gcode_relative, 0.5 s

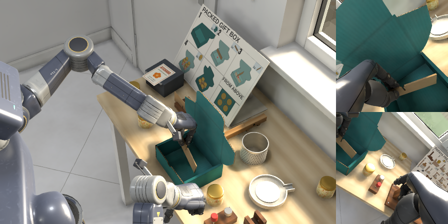R 411 -236 1013, 0 0 -100, 100 0 0, 72, tips 15 -12 123, 16 105 124, 6 44 74, -10 40 67, -22 39 60. L 577 34 917, 0 0 -100, -100 -1 0, 0, tips 15 -36 125, 24 -49 125, 7 -52 125, -9 -41 63, -21 -40 57. Base. Camera 60 -774 2104, 33 59 -74, 86 -50 -1

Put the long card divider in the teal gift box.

T1 G91 G1 X0.1 Y-0.4 Z-0.1 A0.0 B0.0 C0.0 S71.8
T2 G91 G1 X5.4 Y1.3 Z-24.8 A-7.5 B-0.6 C5.4 S0.0
